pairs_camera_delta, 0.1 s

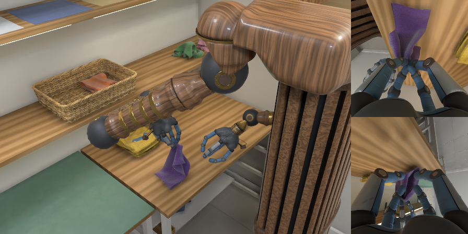R 161 185 1678, -69 65 33, -40 3 -92, 41, tips 0 -31 179, 30 0 178, 0 30 179, -30 0 179. L -11 120 1654, 39 70 61, -92 30 25, 4, tips 0 11 178, 16 -2 181, -1 -12 179, -5 0 177. Base. Camera 1196, -3 -83 -55

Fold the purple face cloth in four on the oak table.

R: position x=-13 y=-1 z=-4 rotation rx=-5.3 ry=+1.1 rz=+1.2 grip=+2 thumb thumb_x=+0 thumb_y=-1 thumb_z=+0 index index_x=+2 index_y=+0 index_z=+0 middle middle_x=+0 middle_y=+2 middle_z=+0 ring ring_x=-1 ring_y=+0 ring_z=+0 | L: position x=+0 y=+0 z=+0 grip=-3 thumb thumb_x=+0 thumb_y=-31 thumb_z=-23 index index_x=-49 index_y=+2 index_z=-40 middle middle_x=+1 middle_y=+43 middle_z=-38 ring ring_x=+39 ring_y=+1 ring_z=-35 | base forward=+0 left=+0 turn_left=+0.0
